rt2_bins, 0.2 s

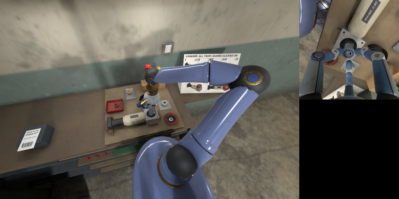R 383 25 124, 0 1 -100, 100 -1 0, 34, tips 0 -26 146, 21 12 146, -21 12 146. Base. Head -14 52. Camera 13 132 696, 60 -15 -78, -25 -97 0

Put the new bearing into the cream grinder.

0 126 128 128 128 128 128 170 128 128 128 128 128 128 128 128 128 128 128 128 128 128
